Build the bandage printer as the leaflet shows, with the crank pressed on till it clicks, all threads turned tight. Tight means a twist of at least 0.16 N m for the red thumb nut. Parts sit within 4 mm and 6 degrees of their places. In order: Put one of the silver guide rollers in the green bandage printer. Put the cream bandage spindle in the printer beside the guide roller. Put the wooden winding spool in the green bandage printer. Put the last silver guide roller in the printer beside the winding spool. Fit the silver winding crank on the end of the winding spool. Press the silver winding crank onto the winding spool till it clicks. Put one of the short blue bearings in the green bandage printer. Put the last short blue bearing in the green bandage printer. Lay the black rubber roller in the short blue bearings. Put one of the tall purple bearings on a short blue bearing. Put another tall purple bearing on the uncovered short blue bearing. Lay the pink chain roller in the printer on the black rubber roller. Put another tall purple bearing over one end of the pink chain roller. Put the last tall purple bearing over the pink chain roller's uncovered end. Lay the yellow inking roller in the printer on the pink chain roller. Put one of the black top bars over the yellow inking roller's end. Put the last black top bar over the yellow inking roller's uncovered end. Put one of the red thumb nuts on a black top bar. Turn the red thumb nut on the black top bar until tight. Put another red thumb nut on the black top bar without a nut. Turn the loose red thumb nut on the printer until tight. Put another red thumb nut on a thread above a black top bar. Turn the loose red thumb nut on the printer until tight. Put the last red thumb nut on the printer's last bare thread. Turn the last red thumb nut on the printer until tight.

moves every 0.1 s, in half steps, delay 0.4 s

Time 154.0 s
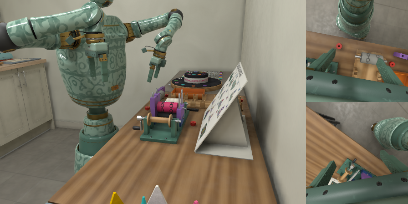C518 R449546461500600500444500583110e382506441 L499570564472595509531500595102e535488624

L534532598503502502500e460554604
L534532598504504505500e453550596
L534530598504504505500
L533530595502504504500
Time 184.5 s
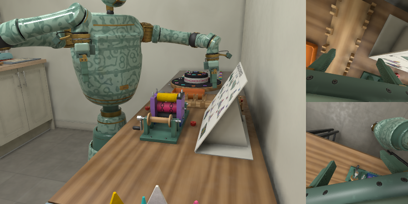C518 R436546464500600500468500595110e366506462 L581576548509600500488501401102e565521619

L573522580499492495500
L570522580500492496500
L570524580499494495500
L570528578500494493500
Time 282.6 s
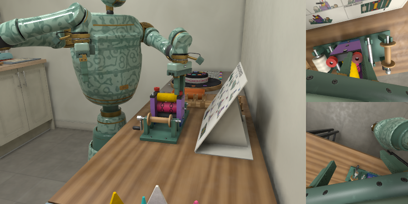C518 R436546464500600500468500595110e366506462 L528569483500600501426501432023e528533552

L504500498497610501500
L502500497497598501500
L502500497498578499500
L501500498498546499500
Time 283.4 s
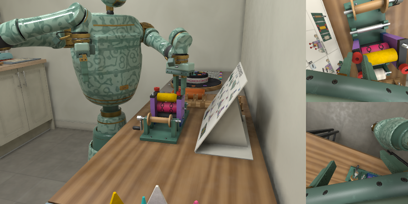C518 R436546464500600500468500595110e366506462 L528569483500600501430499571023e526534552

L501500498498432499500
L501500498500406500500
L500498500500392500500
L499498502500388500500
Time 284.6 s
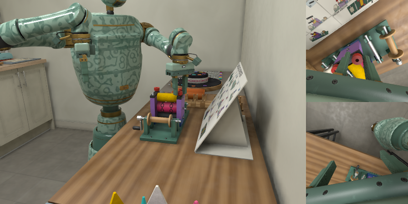C518 R436546464500600500468500595110e366506462 L528569483501600501418501443033e530531553

L499498502500386500500
L499498502500386500500
L499500502500386500500
L500500500500386500500
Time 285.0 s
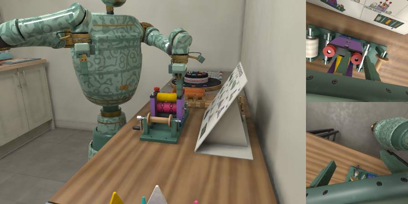C518 R436546464500600500468500595110e366506462 L528569483501600500488500401033e531530553

L500498500500386500500
L499498502500386500500
L499498502499386502500
L499500502499386502500
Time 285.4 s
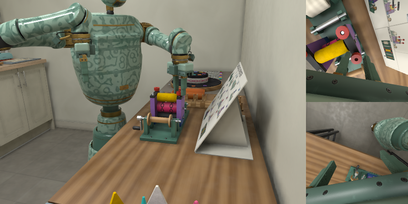C518 R436546464500600500468500595110e366506462 L528569483501600500567499425033e533527554

L499498502500386500500
L500498500500386500500
L500498500499388502500
L499498502499402502500
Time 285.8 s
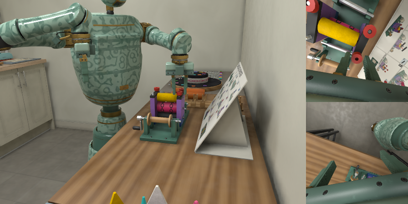C518 R436546464500600500468500595110e366506462 L528569483502600500599498490033e534524554

L499500502500420500500
L500500500500452500500
hold
L499498502
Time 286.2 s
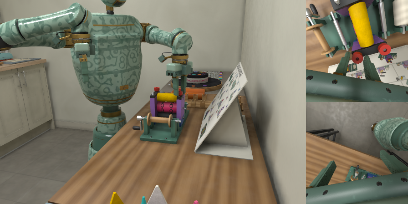C518 R436546464500600500468500595110e366506462 L528569483501600500566499575033e536520554

hold
L499498502500502500487
L500500500500506500500
L500500500500514500500
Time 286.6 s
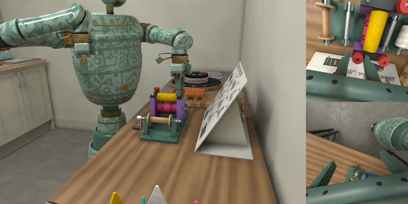C518 R436546464500600500468500595110e366506462 L528569483501600500533499594033e536519554

L498500499500540500500
L498500499500570500500
L500500500500594500495e494522499
L499500502500608500500
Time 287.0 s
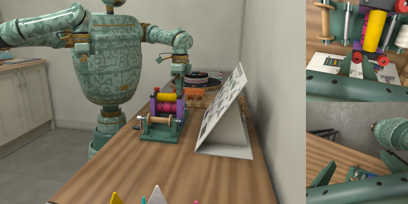C518 R436546464500600500468500595110e366506462 L528569483501600500535499594025e536519554

L499500502500612500500
L499500502500612500500
L499500502500614500500
L499500502500614500500
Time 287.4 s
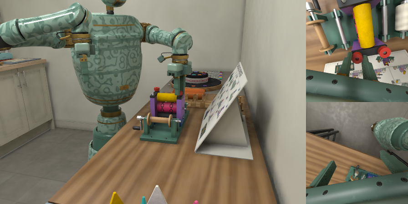C518 R436546464500600500468500595110e366506462 L528569483501600501573499568025e535521554

L502500501500612500500
L502500501500612500500
L502500501500612500500
L502500501500612500500
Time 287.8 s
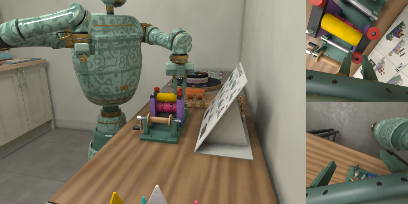C518 R436546464500600500468500595110e366506462 L528569483501600500600499503025e534525554

L503500502498612499500
L503500502498612499500
L503500502499614497500
L503500499498612499500
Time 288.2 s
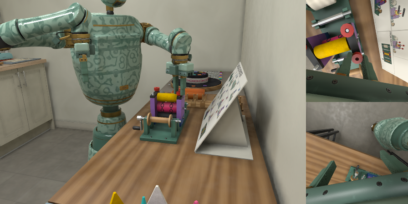C518 R436546464500600500468500595110e366506462 L528569483501600500561500421025e533527554

L503500499500612500500
L503500499500612500500
L503500499498612499500
L503500499498612499500e487514499
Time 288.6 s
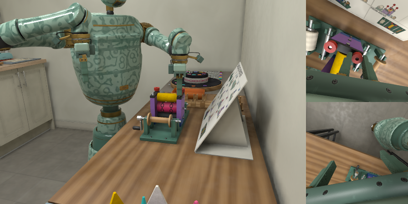C518 R436546464500600500468500595110e366506462 L528569483501600500482500402025e531530554

L503500499498614499500
L503500499498614499500
L500500500498612499500
L500500500500610500500
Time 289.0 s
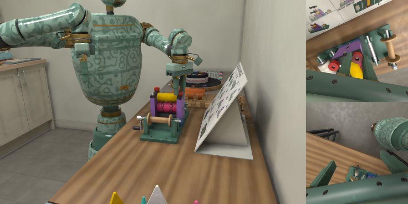C518 R436546464500600500468500595110e366506462 L528569483500600501415501447025e530532553

L500500500500598500500
L500500500500580500500
L500500500500546500500
hold
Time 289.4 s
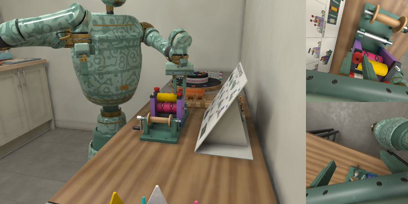C518 R436546464500600500468500595110e366506462 L528569483501600501404501528025e527534553

L500500500500502500500
hold
hold
L500500500500468500510
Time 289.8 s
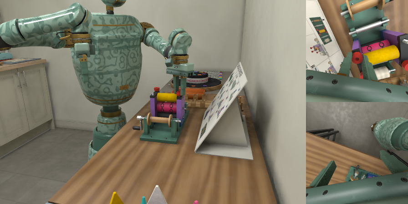C518 R436546464500600500468500595110e366506462 L528569483501600501434500575025e526535552

L500500500500434500508
L500500500500408500500
L499498502500394500500
L499498502498388499500
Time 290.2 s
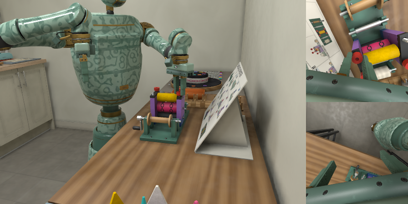C518 R436546464500600500468500595110e366506462 L528569483501600501433500574025e526535552

L499498502498386499500e505500503
L500498500500386500500
L500500500500386500500
L500498500500386500500
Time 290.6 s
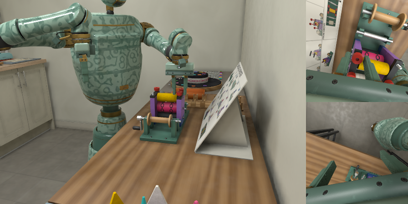C518 R436546464500600500468500595110e366506462 L528569483501600501403500524033e528533553

L499498502500388500500
L499498502500388500500
L499500502500386500500
L502500501500386500500
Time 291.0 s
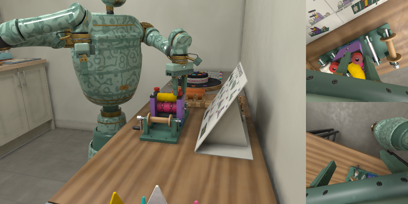C518 R436546464500600500468500595110e366506462 L528569483501600500424501435033e529532553

L500498500499386502500
L500498500500386500500
L499500502500388500500
L499498502500388500500
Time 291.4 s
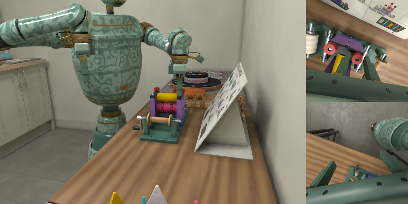C518 R436546464500600500468500595110e366506462 L528569483501600501498501400033e531530553

L499498502500386500500
L501498503500386500500
L500498500500386500500
L500500500499386502500e504492498
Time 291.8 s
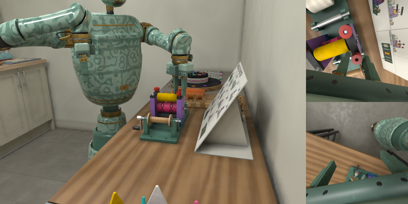C518 R436546464500600500468500595110e366506462 L528569483501600500573499432033e533527554

L499500502499386502500
L499498502500388500500
L500498500500390500500
L500500500500402500500
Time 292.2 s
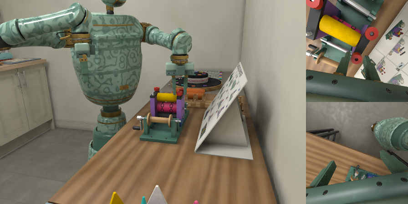C518 R436546464500600500468500595110e366506462 L528569483501600501600498510033e535524554

L499498502500420500500
L499498502500452500500
hold
hold
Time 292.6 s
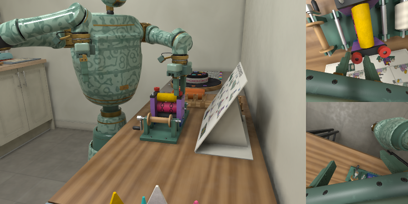C518 R436546464500600500468500595110e366506462 L528569483501600501568499573033e536521554

hold
L499500502500506500487
L499500502500514500500
L500498500500540500500
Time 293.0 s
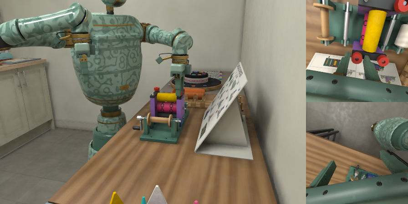C518 R436546464500600500468500595110e366506462 L528569483501600501535499594033e536519554

L502498501500570500500
L502498501500594500500
L502498501500606500500
L502498501500610500500
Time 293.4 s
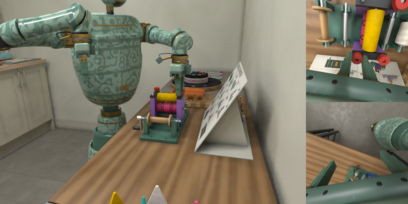C518 R436546464500600500468500595110e366506462 L528569483501600501543499590024e536520554

L502498501500612500500
L502498501500612500500
L502498501500612500500
L502498501500614500500
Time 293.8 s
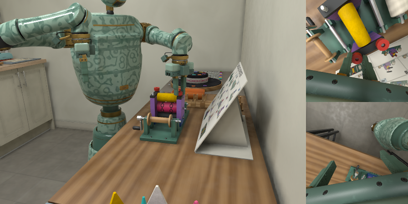C518 R436546464500600500468500595110e366506462 L528569483501600501591499541024e535522554

L502498501500612500500
L502498501500612500500
L502498501500612500500
L502498501498612499500
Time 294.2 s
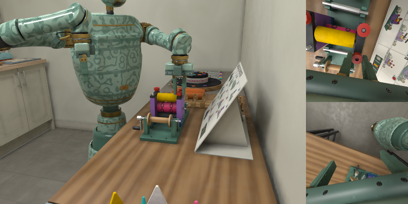C518 R436546464500600500468500595110e366506462 L528569483501600501592499460024e534525554

L502498501498612499500e491518499
L502498501500612500500
L502498501500612500500
L499498502500612500500
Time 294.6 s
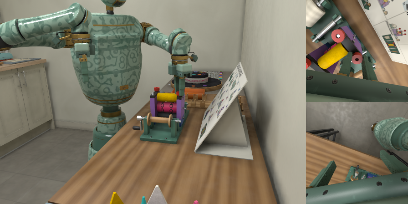C518 R436546464500600500468500595110e366506462 L528569483501600501532500405024e532528554

L499498502498614499500
L499498502500614500500
L501498503500612500500
L501498503500612500500
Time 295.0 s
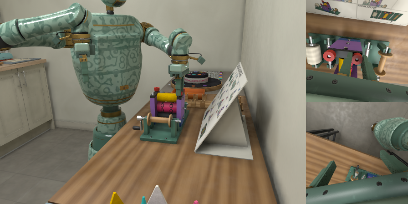C518 R436546463500600500468500595110e366506462 L528569483501600501452501412024e530531553

L501498503500612500500
L501500503500612500500
L501500503500610500500
L501500503500598500500
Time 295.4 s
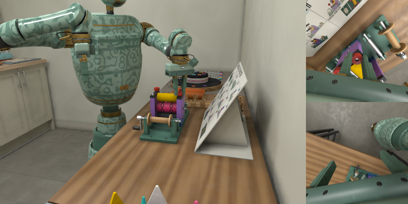C518 R436546463500600500468500595110e366506462 L528569483501600500403501477023e529533553

L502498504500580500500
L502498504500546500500
L502498504500516500500
hold
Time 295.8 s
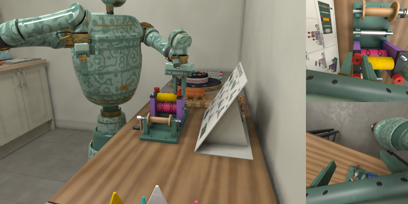C518 R436546464500600500468500595110e366506462 L528569483501600500416501555023e527534552

hold
L502498504500466500510e497502498
L502498504500432500500
L499500502500408500500
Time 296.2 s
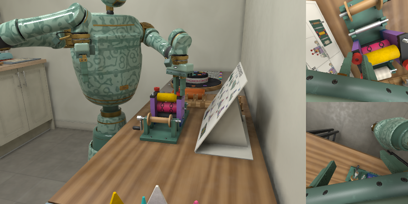C518 R436546463500600500468500595110e366506462 L528569483501600500436500577023e527535552

L500500500502394501500
L500498500502388501500
L499498502500386500500
L499500502500386500500
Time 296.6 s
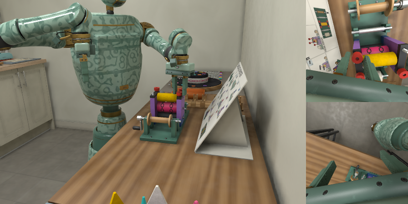C518 R437546464500600500468500595110e366506462 L528569483501600500415501552033e526535553

L500498500500386500500
L500498500500386500500
L499500502500386500500
L499498502500388500500
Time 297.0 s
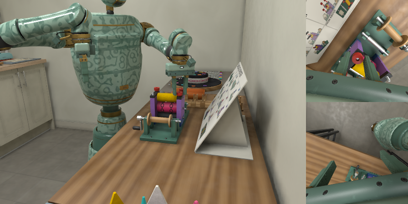C518 R436546464500600500468500595110e366506462 L528569483501600500404501472033e528533553

L500498500500388500500
L500500500500386500500
L499500502500386500500
L499498502500386500500
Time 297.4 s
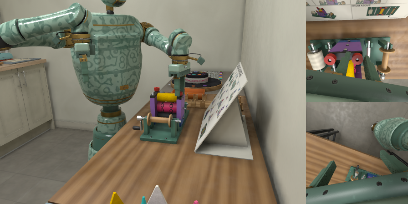C518 R436546464500600500468500595110e366506462 L528570483501600500448501415033e530531554

L499498502500386500500e504492500
L500498500500386500500
L500498500499386502500
L499498502499386502500
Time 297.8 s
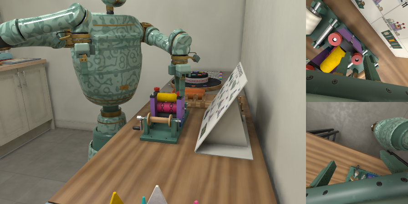C518 R436546464500600500468500595110e366506462 L528569483501600500539500408033e532529554

L499500502500386500500
L500498500500388500500
L500498500500388500500
L499498502499386502500
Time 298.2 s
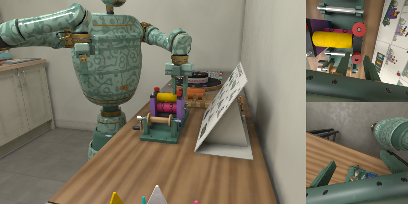C518 R436546464500600500468500595110e366506462 L528569483501600500595499468033e534526554

L499500502499388502500
L499500502500402500500
L502498501500420500500
L500498500500454500500
